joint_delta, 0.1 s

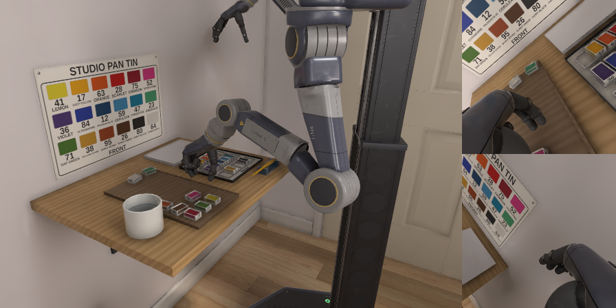R joints 92 88 -45 111 93 -98 18, 366 -383 409, 0 0 -100, 100 0 0, 96, tips 15 -12 123, 21 106 124, 4 106 125, -13 107 122, -28 104 102. L joints -67 -18 39 122 4 -70 12, 364 89 67, 2 -1 -100, -93 37 -2, 44, tips 15 -17 124, 23 -76 126, 6 -77 125, -10 -40 66, -21 -40 59. Torso joints 674. Base. Camera 117 965 495, 17 -91 -37, -98 -18 0

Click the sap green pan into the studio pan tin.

R500500500500500500499500 L541398527531594550464501t499500500i500500500m500500500r500500500l500500500 B500500500
